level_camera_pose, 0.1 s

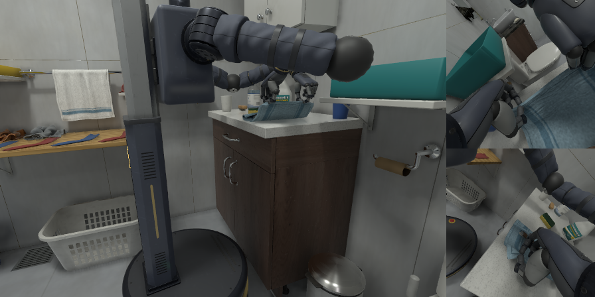R 182 66 898, 1 100 -2, -38 2 93, 0, tips 18 39 106, 19 54 107, 6 45 63, -10 43 56, -22 42 51. L 343 71 961, 1 100 -2, -38 2 93, 0, tips 18 -39 106, 19 -56 107, 6 -45 62, -10 -43 56, -22 -42 51. Base. Camera 1000, -1 26 97, 100 3 0
R546516475501600498462502593000t500500500i500500500m500500500r500500500l500500500 L586518490501600498462502593000t500500500i500500500m500500500r500500500l500500500 B500500500

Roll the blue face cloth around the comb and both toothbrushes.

R545513478501600496462505593000t501507497i501494497 L584514493502600495462505592000t501493497i501507497m500501500l500500501
